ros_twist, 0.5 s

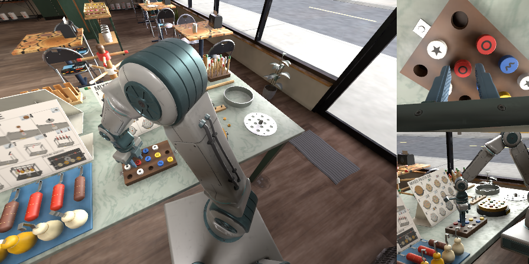R 370 299 51, 0 0 -100, 81 -59 0, 34. Camera -3 127 627, 61 -19 -77, -30 -95 0

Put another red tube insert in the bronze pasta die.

twist: {linear: {x: -0.001, y: -0.001, z: -0.015}, angular: {x: 0.00, y: 0.00, z: 0.00}}
gripper: {position: 0.034}
